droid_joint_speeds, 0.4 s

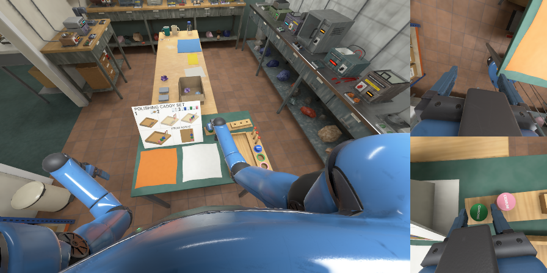R joints -2 21 67 2 -55 -3, 683 -184 62, 54 5 -84, 9 -100 0, 55. L joints 40 15 100 0 -115 -40, 410 493 156, 0 0 -100, 0 -100 0, 94. Torso joints 836. Base. Head -12 57. Camera 99 -14 869, 53 -11 -84, -21 -98 0

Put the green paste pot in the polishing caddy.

[0.00, 0.09, -0.23, 0.00, 0.14, 0.00, 0.42, 0.00, 0.00, 0.00, 0.00, 0.00, 0.00, 0.00, 0.000, 0.000, 0.000, 0.000, 0.00, 0.00]
